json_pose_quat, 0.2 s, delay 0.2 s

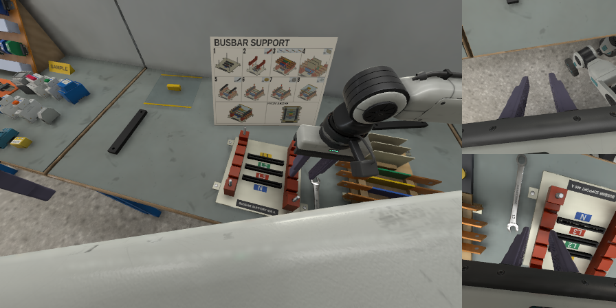R 302 -235 64, 1 0 -100, 30 95 1, 41. L 310 390 140, 0 0 -100, -38 -92 0, 41. Base. Camera 138 -9 473, 52 -7 -85, -14 -99 0
{"right": {"position": [0.302, -0.235, 0.064], "rotation": [0.003, 0.152, 0.988, 0.003], "gripper": 0.041}, "left": {"position": [0.310, 0.390, 0.140], "rotation": [0.001, -0.981, 0.195, 0.000], "gripper": 0.041}, "base": [0.000, 0.000, 0.000]}

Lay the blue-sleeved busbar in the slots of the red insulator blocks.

{"right": {"position": [0.281, -0.337, 0.064], "rotation": [0.002, -0.132, 0.991, 0.000], "gripper": 0.018}, "left": {"position": [0.309, 0.390, 0.141]}}
